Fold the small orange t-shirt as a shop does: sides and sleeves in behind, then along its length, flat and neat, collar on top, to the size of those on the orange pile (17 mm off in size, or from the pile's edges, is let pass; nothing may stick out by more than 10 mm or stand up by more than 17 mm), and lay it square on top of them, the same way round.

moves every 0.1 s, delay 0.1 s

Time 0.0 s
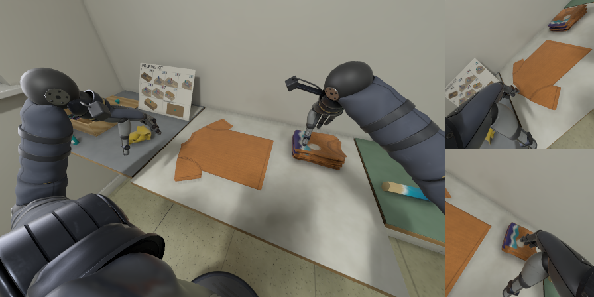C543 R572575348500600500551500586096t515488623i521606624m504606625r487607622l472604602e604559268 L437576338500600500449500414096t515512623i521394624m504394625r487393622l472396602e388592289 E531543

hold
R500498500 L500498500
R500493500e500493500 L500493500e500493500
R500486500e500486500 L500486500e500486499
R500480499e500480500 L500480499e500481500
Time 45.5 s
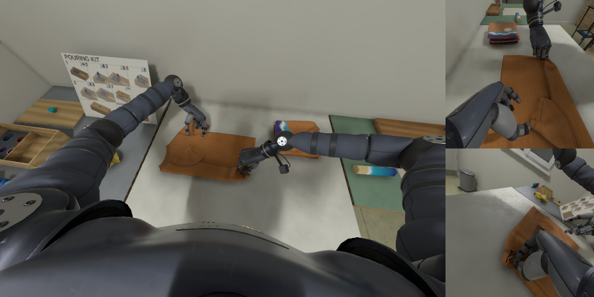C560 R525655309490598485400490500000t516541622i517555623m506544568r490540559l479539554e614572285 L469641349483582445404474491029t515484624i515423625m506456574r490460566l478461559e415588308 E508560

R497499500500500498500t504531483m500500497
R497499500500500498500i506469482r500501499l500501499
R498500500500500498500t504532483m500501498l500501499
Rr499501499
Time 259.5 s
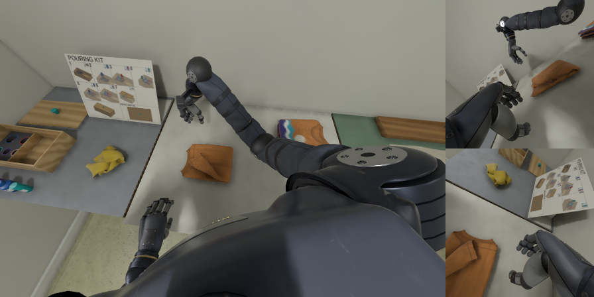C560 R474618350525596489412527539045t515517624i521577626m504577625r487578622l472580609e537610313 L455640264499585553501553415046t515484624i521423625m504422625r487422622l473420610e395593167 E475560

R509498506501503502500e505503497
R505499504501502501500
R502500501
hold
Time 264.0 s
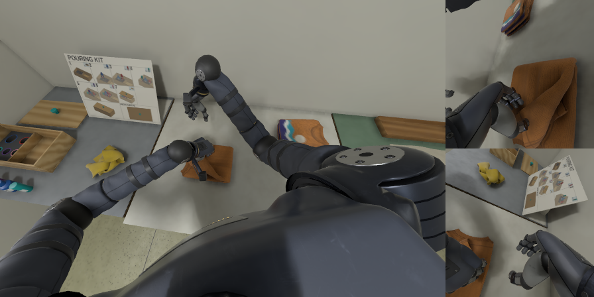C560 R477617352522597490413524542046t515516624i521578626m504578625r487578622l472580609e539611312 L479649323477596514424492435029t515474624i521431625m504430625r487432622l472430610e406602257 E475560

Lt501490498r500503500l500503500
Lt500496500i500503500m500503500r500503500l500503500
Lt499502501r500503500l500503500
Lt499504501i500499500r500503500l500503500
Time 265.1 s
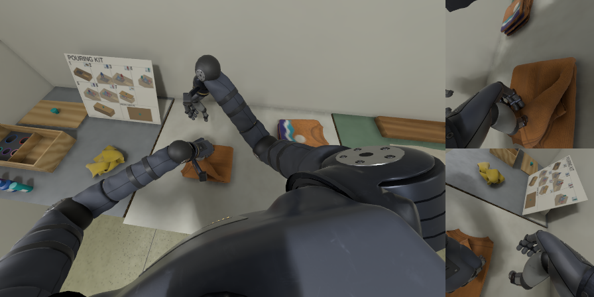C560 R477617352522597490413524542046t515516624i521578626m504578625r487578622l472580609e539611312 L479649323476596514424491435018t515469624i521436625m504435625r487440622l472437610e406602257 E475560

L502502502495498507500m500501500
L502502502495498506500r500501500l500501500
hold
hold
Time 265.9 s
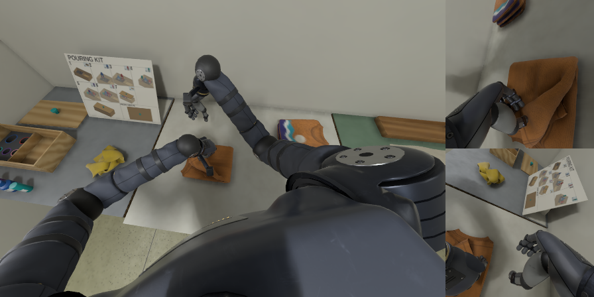C560 R477617352522597490413524542046t515516624i521578626m504578625r487578622l472580609e539611312 L480650324467594505428478434018t515470624i521436625m504436625r487441622l472439610e411601263 E475560

Lt500503500
Lm500498500
Lt500498500i500501500m500502500r500501500l500501500
Lt500494499i500502500r500506500l500506500
Lt501486497i500506499m500504499
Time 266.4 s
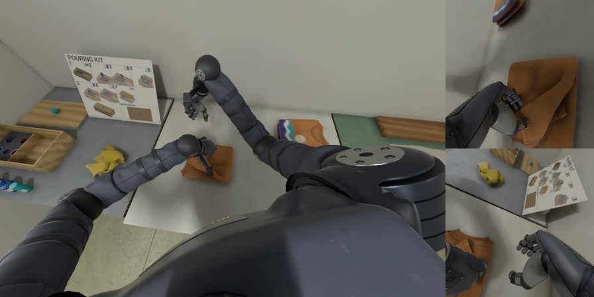C560 R477617352522597490413524542046t515516624i521578626m504578625r487578622l472580609e539611312 L480650324467594505428478434023t515472624i521434625m504434625r487433622l472431610e411601262 E475560

Lt502480494i500510498m500505498
Lt502482494i500509497m500505498r500502500l501502500
Li500507498m500505499r500502500l501502500
L499499499r500503500l500503500
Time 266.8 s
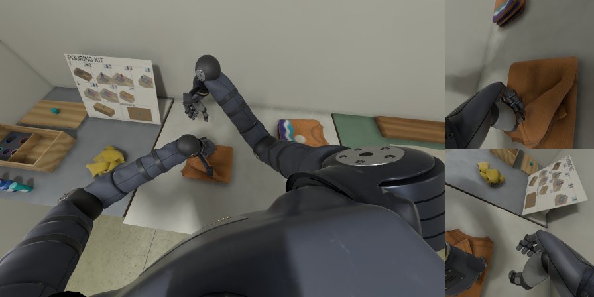C560 R477617352522597490413524542046t515516624i521578626m504578625r487578622l472580609e539611312 L480650324467594505428478434000t517454620i521443624m504439624r487439622l472437610e411601262 E475560

Lt500496499i500504499m500503500
L498499498t501495499i499506499r500503500l500502500
L498499498i499506498m500502499l500502500
L498500498t501494498i499507498m500502500r500503500l500503500
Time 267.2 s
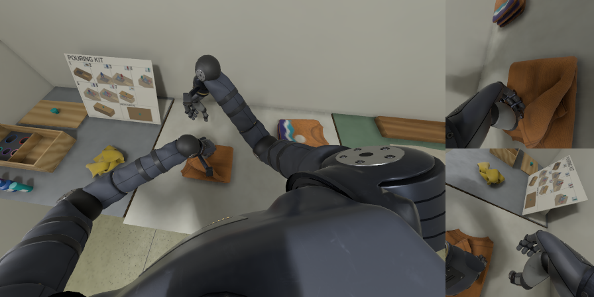C560 R477617352522597490413524542046t515516624i521578626m504578625r487578622l472580609e539611312 L479650323467594505428478434000t516452619i521443624m504443624r487442622l472440610e410601262 E475560

Lt501493497i500508497m500503499
hold
Lr500501500l500501500
hold
L499498499i499508497m500502500
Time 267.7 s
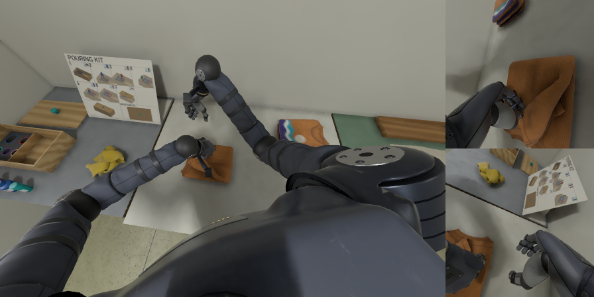C560 R477617352522597490413524542046t515516624i521578626m504578625r487578622l472580609e539611312 L479650323467594505428478434000t516451619i521443624m504445623r487446622l472444610e410601262 E475560

L498495498501500499500
L497494498502500498500
L497494497t502493497r500501500l501501500
L497494497501501499500i500509497
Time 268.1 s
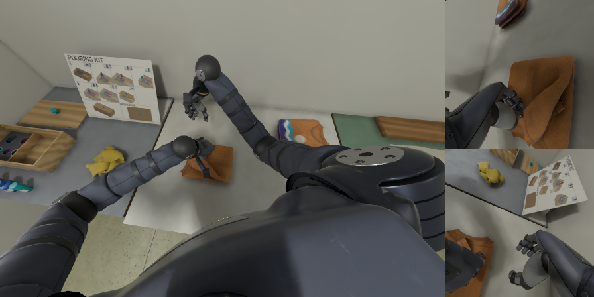C560 R477617352522597490413524542046t515516624i521578626m504578625r487578622l472580609e539611312 L478648322468595507428481434000t515451619i521443624m504446624r487446622l472444610e408601261 E475560

L497494498501501498500
L498496499
Lt502492497m500502499
Lt499512505i500498501m500498502r500502500l500501500
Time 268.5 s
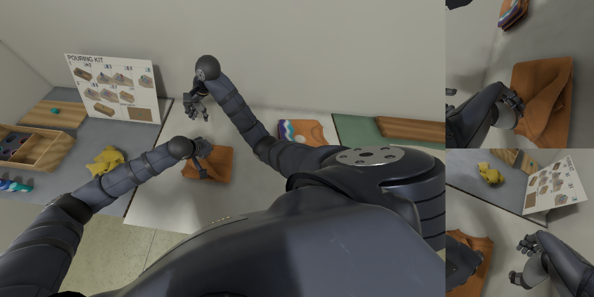C560 R477617352522597490413524542046t515516624i521578626m504578625r487578622l472580609e539611312 L477646321470595508427483434000t516451620i521444624m504446624r487447622l473445610e406600259 E475560

Lt499507505i500502501m500502502r500506500l500506500
Lr500502500l500504500
Lt500499501i500504500m500504500l500501499
L500500499501500500500t500503500i500501500m500497500r500493500l500494499
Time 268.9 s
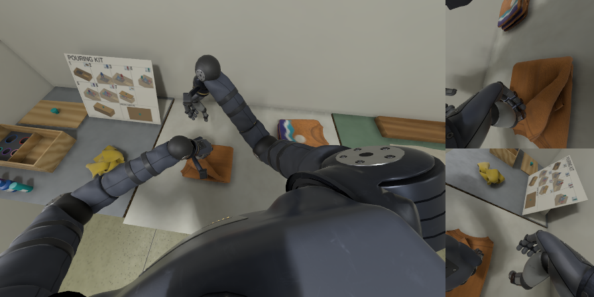C560 R477617352522597490413524542046t515516624i521578626m504578625r487578622l472580609e539611312 L477646321470595508427483434000t515458624i521445625m504447626r487450622l473449610e406600259 E475560

L501499500501500499500t500506500i500497500m500495500r500492500l500495499
L502498501501501498500t500503500i499499500m500497500r500496500l500495500
L501497501501501497500t500506500i500495500m500495500r500494500l500493501
L501498501502501496500t500502500i500498500m500498500r500498500l500496501
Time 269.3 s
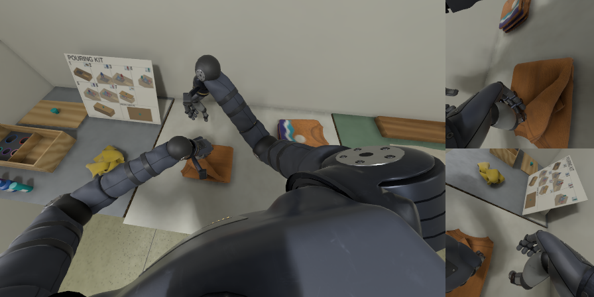C560 R477617352522597490413524542046t515516624i521578626m504578625r487578622l472580609e539611312 L477646322472596510426485435003t515462624i521444625m504444626r487443622l473443609e405600259 E475560

L501499501502501496500t501507500i500493500m500493500r500493500l500492500
L501499501502501496500t501502500i500498500m500498500r500499500l500498500
L501499500502501496500t500507500i500493500m500493500r500493500l500493500
L500500500502501496500t500502500i500499500m500498500r500499500l500498500
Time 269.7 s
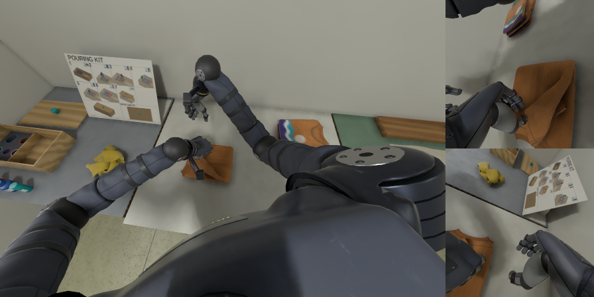C560 R477617352522597490413524542046t515516624i521578626m504578625r487578622l472580609e539611312 L478645322479597514424493436014t515468624i521438625m504438625r487438622l472436609e403601256 E475560

L499501500502501496500t500508500i500493500m500493500r500493500l500493500
L499502499502501496500e494499495
hold
L500502500
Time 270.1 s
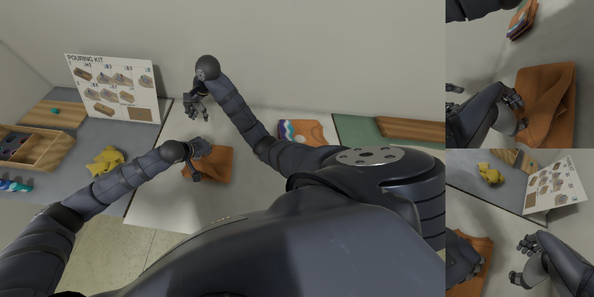C560 R477617352522597490413524542046t515516624i521578626m504578625r487578622l472580609e539611312 L478646322484597516423498436027t515474624i521432625m504432625r487432622l472430609e402601254 E475560

L500503500501500498500
L500505499
L499506499501501498500
L499506500501501498500
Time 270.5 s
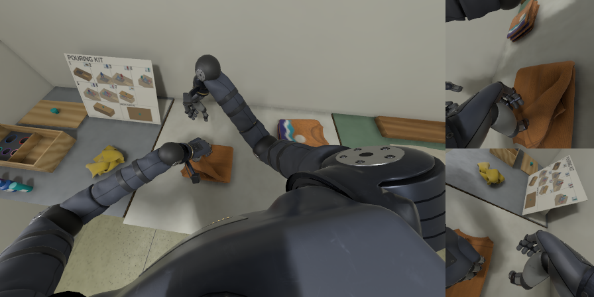C560 R477617352522597490413524542046t515516624i521578626m504578625r487578622l472580609e539611312 L478647322486597518423500437029t515475624i521431625m504431625r487431622l472429609e401602252 E475560

L500507500501501497500
L500507500501501497500
L500506499501500498500
L500505499501500498500
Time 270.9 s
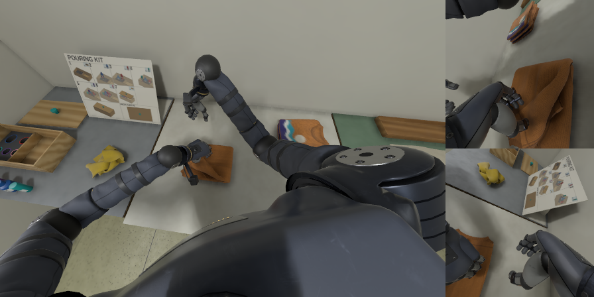C560 R477617352522597490413524542046t515516624i521578626m504578625r487578622l472580609e539611312 L478650322490598519422505438029t515475624i521431625m504431625r487431622l472429609e400603250 E475560

L499504500
L499503500501500499500
L500502500
hold
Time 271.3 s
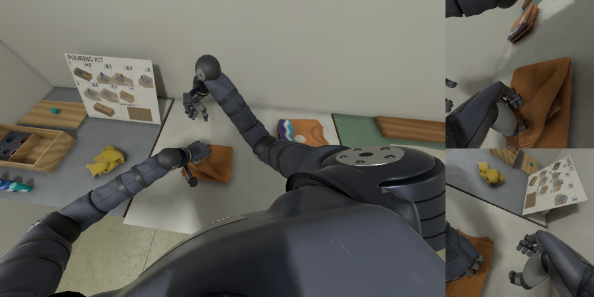C560 R477617352522597490413524542046t515516624i521578626m504578625r487578622l472580609e539611312 L478652322492598520422507438029t515475624i521431625m504431625r487431622l472429609e400604248 E475560

hold
L500501499t500498500i500502500m500502500r500502500l500502500
L499501499499500501500t500492498i500504499m500503499r500506500l500506500
L498500499t501484496i499508498m500505498
L498500499t502479494i499511497m500506498r500505500l500505500
L498500498
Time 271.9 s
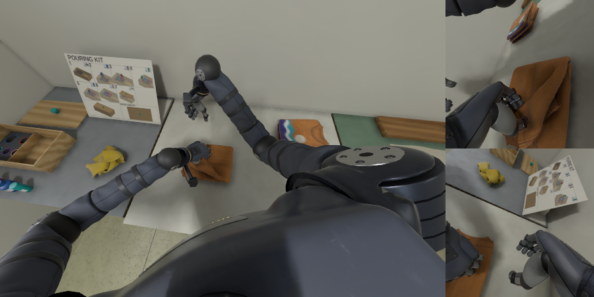C560 R477617352522597490413524542046t515516624i521578626m504578625r487578622l472580609e539611312 L478652322491598520422506438019t515469623i521435625m504434625r487436622l472434609e400603248 E475560

L498500498t501490497i500506499m500503500r500502500l500502500
Lt500494498i500505499m500503500r500503500l500503500
L498500498m500503500
L498501498t500493497i500506498m500504499r500503500l500503500
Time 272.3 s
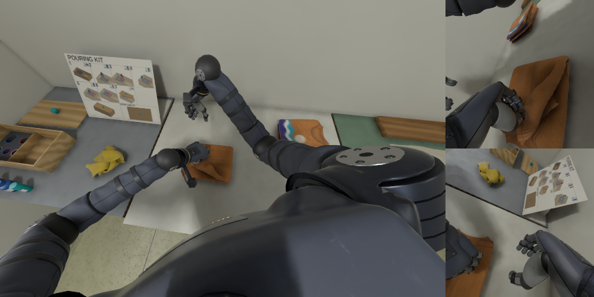C560 R477617352522597490413524542046t515516624i521578626m504578625r487578622l472580609e539611312 L477652321491598520422506438001t516456620i520441624m504439624r487439622l472438609e399603247 E475560

L498501498i500507498r500503500
L498500498l500502500
L498500498t501493498m500502500
L498500499501500499500t501492498i500507498l500502500
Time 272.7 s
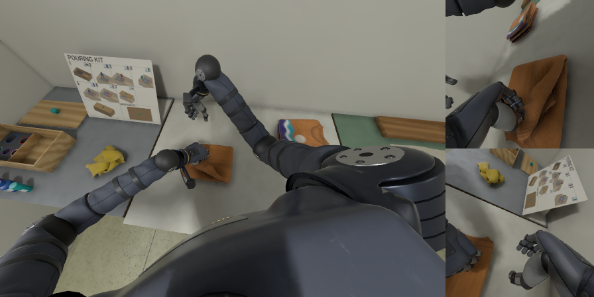C560 R477617352522597490413524542046t515516624i521578626m504578625r487578622l472580609e539611312 L476652320491598520422506438000t516456620i521442624m504442623r487442622l472440609e398603247 E475560

L499500499i500508498m501503500r500501500
L499500499t501491497r500502500l500502500
Li499510497m500504499
Lt500490496r500502500l501502500
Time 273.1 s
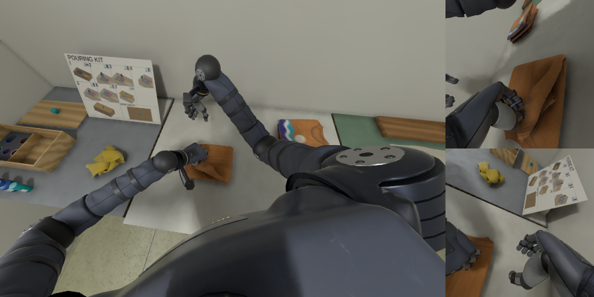C560 R477617352522597490413524542046t515516624i521578626m504578625r487578622l472580609e539611312 L475652320492598521422507438000t517455621i521442625m504442624r487444622l472442609e398603246 E475560

Li499510497m500504499
Lt501489496r500502500
Ll500501500
L500497500i500511496m500504498l500501500
L499495500t501488495m500505498r500501499l500502500
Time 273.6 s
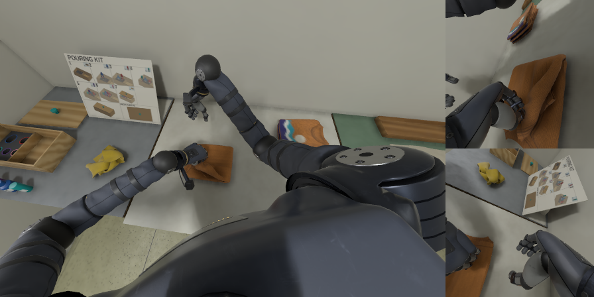C560 R477617352522597490413524542046t515516624i521578626m504578625r487578622l472580609e539611312 L475652320492598520422507438000t516455621i521442625m504443625r487447622l473444609e398603245 E475560

L499494499
L500494499501500499500i499512496
L500494499
L499495499r500501500
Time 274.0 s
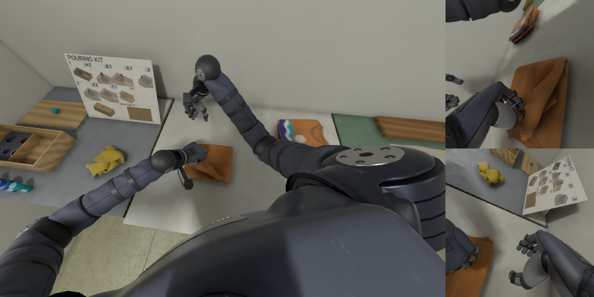C560 R477617352522597490413524542046t515516624i521578626m504578625r487578622l472580609e539611312 L475649319493597521422508438000t517455621i521442625m504445624r487447621l473446609e397603245 E475560

L499495500500499500500
L500495500
L500496499
hold
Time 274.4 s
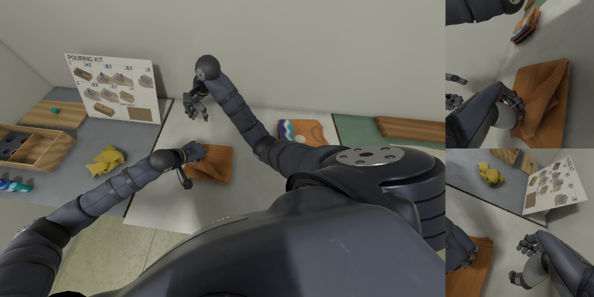C560 R477617352522597490413524542046t515516624i521578626m504578625r487578622l472580609e539611312 L475647319493597521423508437000t517455622i521442625m504445624r487448621l473446609e396602245 E475560

hold
hold
L500499500500499499500
L500497499501498498500
L499495497502497497500
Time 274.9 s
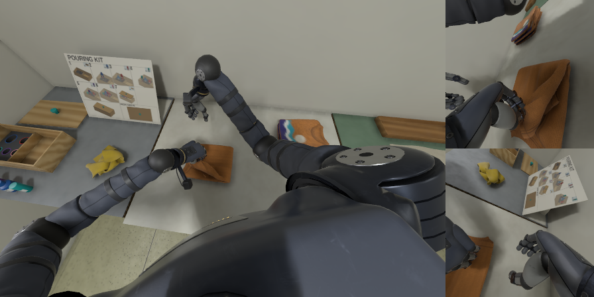C560 R477617352522597490413524542046t515516624i521578626m504578625r487578622l472580609e539611312 L475647319494597521423509436000t517455622i521442625m504445624r487448621l473446609e396602245 E475560

L497493496502496497500
L496492495502495496500t501487495
L496492494503494495500
L497494494503493494500i499512496m500504499l500501500
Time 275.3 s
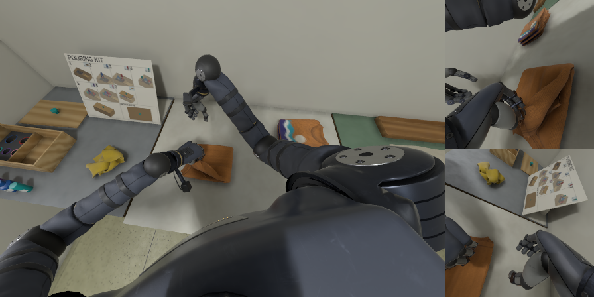C560 R477617352522597490413524542046t515516624i521578626m504578625r487578622l472580609e539611312 L474643317498597524429516432000t517455622i521442626m504445624r487448621l473446609e395603241 E475560

L496496493503492493500i499513495
L495497492504492493500m501505498r500501500
L494498491505491493500t501487494l500501500
L494498491505491492500
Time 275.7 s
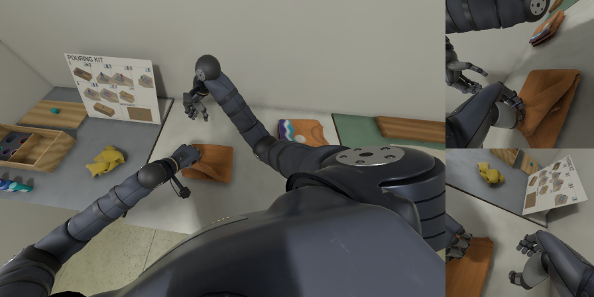C560 R477617352522597489413524542046t515516624i521578626m504578625r487578622l472580609e539611312 L472642314504595530439527425000t517455622i521442626m504445625r487449621l473447609e394607231 E475560

L494499490505491492500
L495500490506491493500
L495502491506491494500
L496503492507491494500i499513495
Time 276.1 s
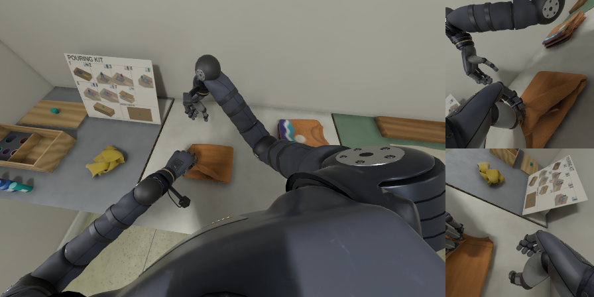C560 R477617352522597489413524542046t515516624i521578626m504578625r487578622l472580609e539611312 L469641310511591540456541420000t517455622i521442626m504445625r487449621l473448609e397613214 E475560

L496505492507491494500
L496506491507491495500
L497506492507492495500
L498507493506493495500
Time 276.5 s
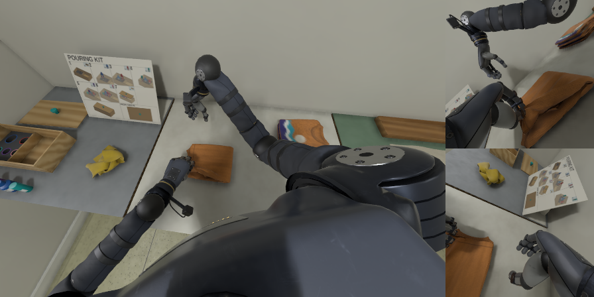C560 R477617352522597489413524542046t515516624i521578626m504578625r487578622l472580609e539611312 L468643307512586550469551420000t517455622i521442626m504445625r487449621l473448609e404617202 E475560

L497507494506493496500
L498507495505494496500
L498507495504495496500
L499505497503496498500
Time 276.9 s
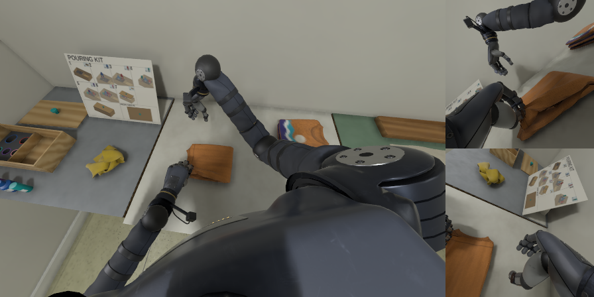C560 R477617352522597490413524542046t515516624i521578626m504578625r487578622l472580609e539611312 L467646305513580558480559422000t517455622i521442626m504445625r487449621l473448609e415620189 E475560

L500503498502498499500
L500502499501499499500
hold
hold
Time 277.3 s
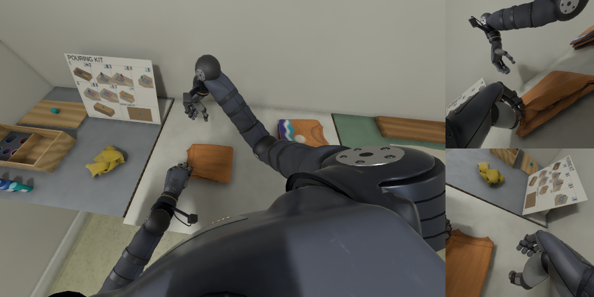C560 R477617352522597490413524542046t515516624i521578626m504578625r487578622l472580609e539611312 L466647304513579560484562423000t517455622i521442626m504445625r487449621l473448609e421621184 E475560

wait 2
L500498501501500500500
L500495502502501500500
L501494502503501499500
L501493503504501499500
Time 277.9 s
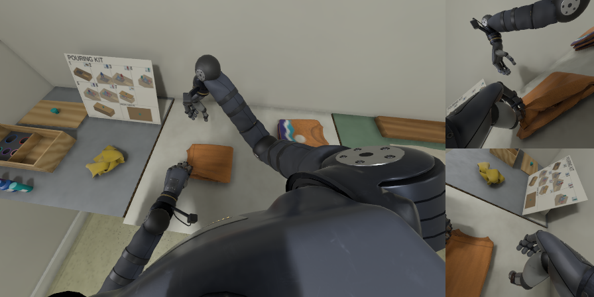C560 R477617352522597490413524542046t515516624i521578626m504578625r487578622l472580609e539611312 L466646305513577562483563424000t517455622i521442626m504445625r487449621l473448609e421621185 E475560

L500493504504502499500
L500493504505502499500
L500495505505501499500
L501497505504501499500
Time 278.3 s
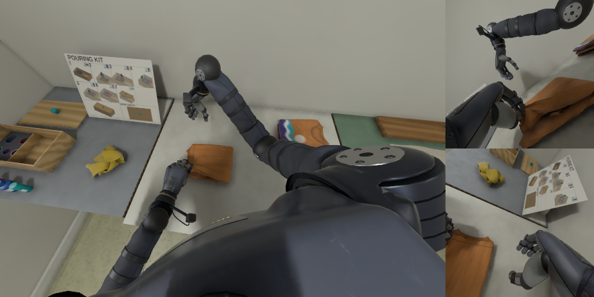C560 R477617352522597490413524542046t515516624i521578626m504578625r487578622l472580609e539611312 L467643307516573567483569429000t517455622i521442626m504445625r487449621l473448609e422621185 E475560

L501497505504502499500
L501497505505502498500
L501498506505501498500
L501498506504501499500
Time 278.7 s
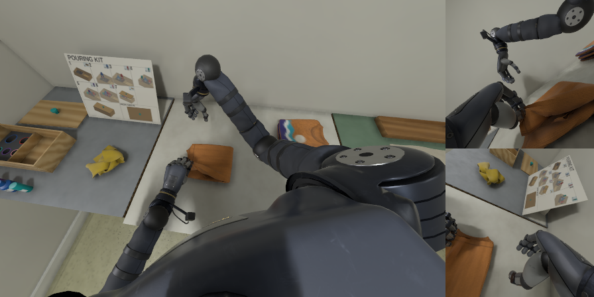C560 R477617352522597490413524542046t515516624i521578626m504578625r487578622l472580609e539611312 L467641309519568571483574435000t517455622i521442626m504445625r487449621l473448609e424622185 E475560

L501499505503501500500
L500499504503501499500
hold
L500500500500500500500
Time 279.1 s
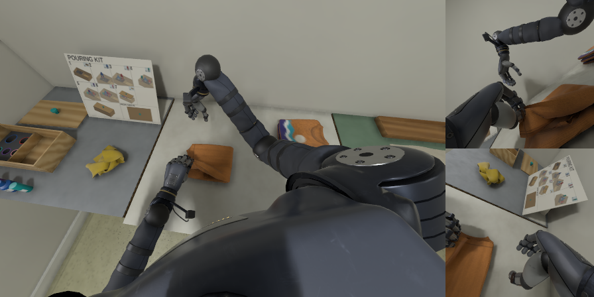C560 R477617352522597490413524542046t515516624i521578626m504578625r487578622l472580609e539611312 L467641311521564574483577438000t517455622i521442626m504445625r487449621l473448609e426624186 E475560

hold
L500500500
hold
L500501500
L500501501
L500502502
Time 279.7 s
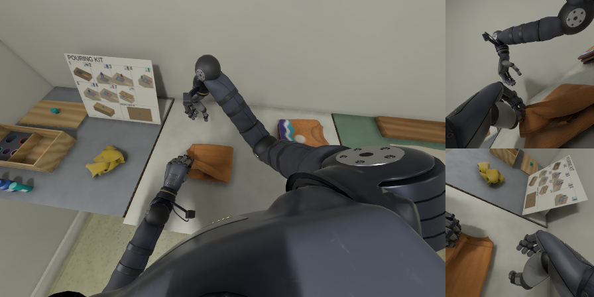C560 R477617352522597490413524542046t515516624i521578626m504578625r487578622l472580609e539611312 L467641312521564574482577438000t517455622i521442626m504445625r487449621l473448609e426624186 E475560

L500504504
L500506504499499500500
L500506503
L500506501499499501500
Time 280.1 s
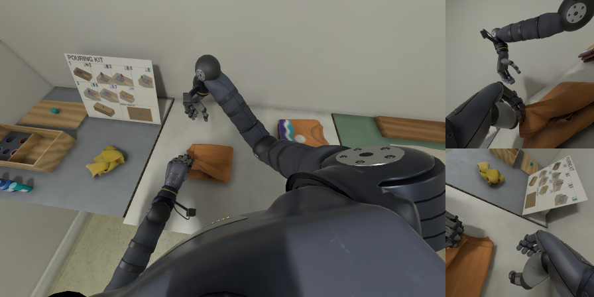C560 R477617352522597490413524542046t515516624i521578626m504578625r487578622l472580609e539611312 L467643313520565573483576437000t517455622i521442626m504445625r487449621l473448609e428624188 E475560

L500506499499499501500
L500506497499499500500
L499505495499499500500
L499504494498498500500
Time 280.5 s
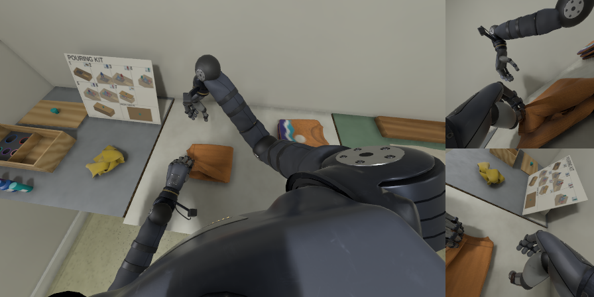C560 R477617352522597490413524542046t515516624i521578626m504578625r487578622l472580609e539611312 L467646312519566573483575436000t517455622i521442626m504445625r487449621l473448609e429625187 E475560

L499504493
L499503493499498501500
L499502493499498501500
L500502493498498500500
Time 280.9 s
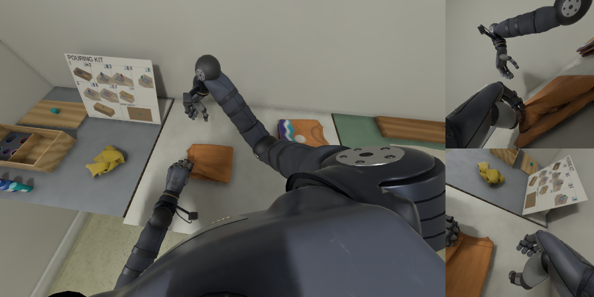C560 R477617352522597490413524542046t515516624i521578626m504578625r487578622l472580609e539611312 L467647309516568572485573434000t517455622i521442626m504445625r487449621l473448609e432624183 E475560

L500503493
L500502493499499500500
L499501494499499501500
L499501494499499501500
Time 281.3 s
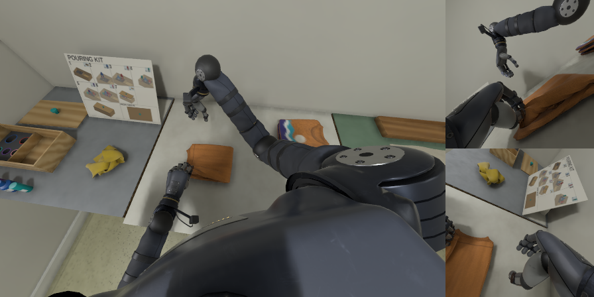C560 R477617352522597490413524542046t515516624i521578626m504578625r487578622l472580609e539611312 L466648306515569571486572432000t517455622i521442626m504445625r487449621l473448609e434623180 E475560

L499502494499499500500
L499501495499499500500
L500501497
L500501498
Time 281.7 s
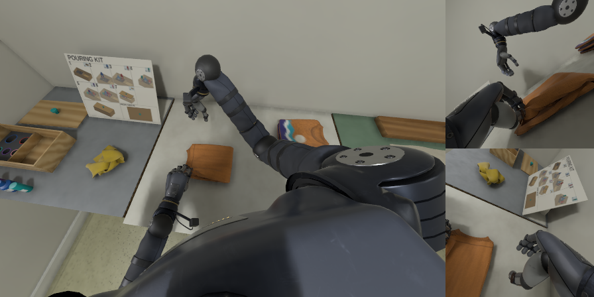C560 R477617352522597490413524542046t515516624i521578626m504578625r487578622l472580609e539611312 L466649304513570570486571431000t517455622i521442626m504445625r487449621l473448609e435622178 E475560

hold
hold
L500499501
L501498502t500490496i500511496m500503499r500499501l500498500
L501497502t499500499i500505498m500499499r500494501l500494500
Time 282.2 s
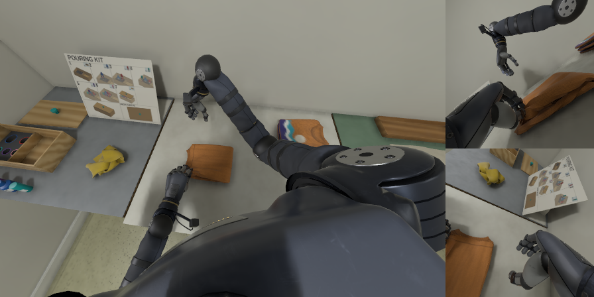C560 R477617352522597490413524542046t515516624i521578626m504578625r487578622l472580609e539611312 L466649304513570570486571431000t517455622i521442626m504445625r487449621l473448609e435622178 E475560

L501497502t498510502i500499499m500495500r500491500l500493500
L500497503t498515503i499494500m500491501r500489500l500490500
L500497503i500495500m500494501r500494500l500493500
L500498501t500510501i500494501m500495501r500494500l500493500
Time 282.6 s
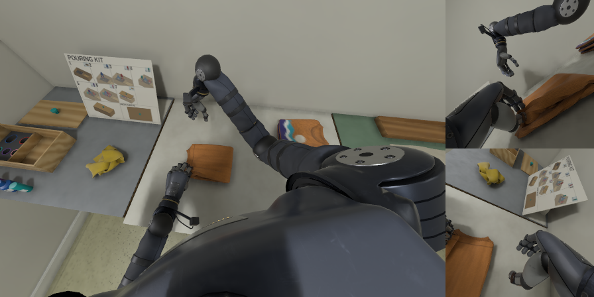C560 R477617352522597490413524542046t515516624i521578626m504578625r487578622l472580609e539611312 L466647305513571570486571431011t515465624i521439625m504439625r487439622l472439609e434622179 E475560

Lt500504500
L500500499
hold
hold
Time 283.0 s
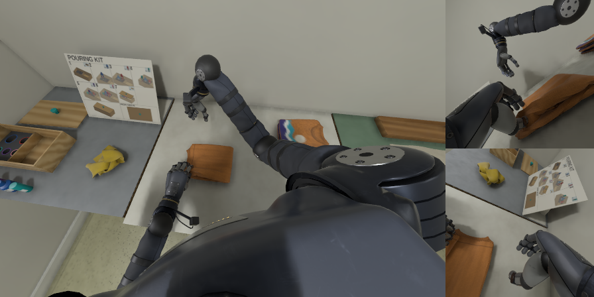C560 R477617352522597490413524542046t515516624i521578626m504578625r487578622l472580609e539611312 L466647305513571570486571431020t515471624i521435626m504436626r487435622l472433609e434622179 E475560

Lt500502500i500498500m500498500r500498500l500497500
L500500499
L500499497t500503500i500497500m500497500r500497500l500497500
L499499496500501500500t500503500i500497500m500497500r500497500l500497500
L499499495t500503500m500497500r500497500
L498499495500501500500t500504500i500497500m500496500r500497500l500497500
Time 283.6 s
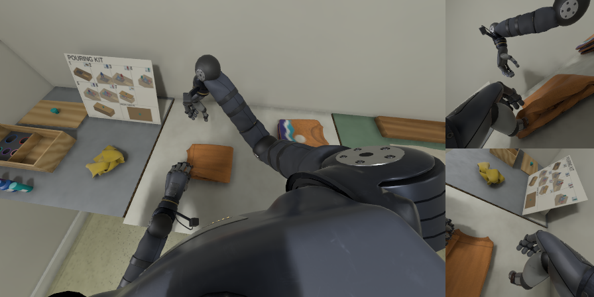C560 R476617352522597490413524542046t515516624i521578626m504578625r487578622l472580609e539611312 L466647304514570570486571431027t515474624i521432626m504432626r487432622l472429609e433622178 E475560

L498499495499502500500r500497500l500497500
L497498494499504500500t500504500i500497500m500497500r500497500l500496500
L495497493499505500500i500497500m500498500r500497500
L493497493498506500500t500503500i500496500m500497500r500497500l500497500
